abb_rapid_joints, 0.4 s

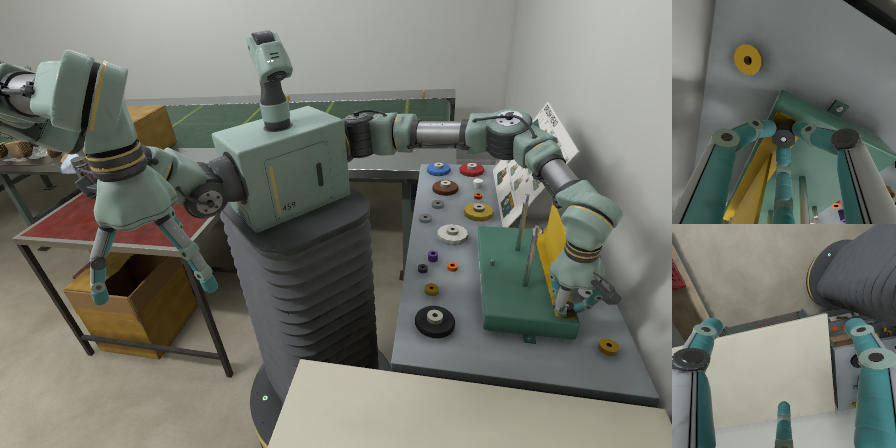R joints -10 137 27 98 -80 113 78, 381 -358 404, 0 0 -100, 0 100 0, 142, tips 0 -82 147, 71 41 147, -71 41 147. L joints 97 37 -112 66 -110 96 -83, 601 338 73, -3 10 -99, 15 -98 -10, 24, tips 0 20 146, 17 -9 146, -17 -11 147. Torso joints 358. Base. Camera 895 -372 736, -73 42 -54, 55 83 -10
T_ROB_R: MoveAbsJ [-10.4,136.6,27.3,98.2,-80.2,112.9,78.4], vmax, fine, tool0;
T_ROB_R: g_MoveTo 142.1;
T_ROB_R: Set_thumb [0.0,-81.8,146.7];
T_ROB_R: Set_index [70.7,40.8,146.7];
T_ROB_R: Set_middle [-70.7,40.8,146.7];
T_ROB_L: MoveAbsJ [97.4,36.7,-112.3,66.2,-110.4,96.1,-82.8], vmax, fine, tool0;
T_ROB_L: g_MoveTo 23.8;
T_ROB_L: Set_thumb [0.0,19.8,146.4];
T_ROB_L: Set_index [17.4,-9.0,146.4];
T_ROB_L: Set_middle [-17.2,-10.7,147.1];
Set_torso [357.9];
Set_base [0.0,0.0,0.0];

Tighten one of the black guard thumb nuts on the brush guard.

T_ROB_R: MoveAbsJ [-10.4,136.7,27.3,98.1,-80.2,113.0,78.3], vmax, fine, tool0;
T_ROB_L: MoveAbsJ [95.5,37.4,-108.2,66.6,-114.3,98.6,-35.7], vmax, fine, tool0;
T_ROB_L: g_MoveTo 35.1;
T_ROB_L: Set_thumb [0.0,25.0,146.4];
T_ROB_L: Set_index [21.9,-13.2,146.4];
T_ROB_L: Set_middle [-21.9,-12.5,147.0];
Set_base [-0.1,0.0,0.0];
